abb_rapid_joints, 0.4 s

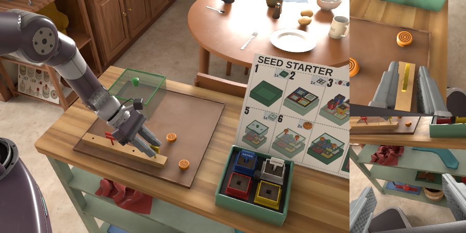R joints 53 48 13 130 65 55 -8, 290 -217 1024, 33 80 -50, 92 -40 -4, 94. L joints 38 21 87 54 -101 -47 -155, 420 268 917, 51 -51 -69, -71 -71 0, 27. Torso joints 831. Base. Camera 284 -286 1609, 25 66 -71, 92 -39 -4
T_ROB_R: MoveAbsJ [53.0,47.7,12.6,130.0,65.2,55.0,-8.5], vmax, fine, tool0;
T_ROB_R: g_MoveTo 94.0;
T_ROB_L: MoveAbsJ [38.3,20.8,87.4,53.9,-100.6,-46.8,-155.2], vmax, fine, tool0;
T_ROB_L: g_MoveTo 27.4;
Set_torso [830.7];
Set_base [0.0,0.0,0.0];

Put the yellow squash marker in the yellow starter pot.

T_ROB_L: MoveAbsJ [38.3,21.0,87.3,53.8,-100.7,-46.8,-155.1], vmax, fine, tool0;
T_ROB_L: g_MoveTo 0.4;
Set_base [0.1,0.0,0.0];
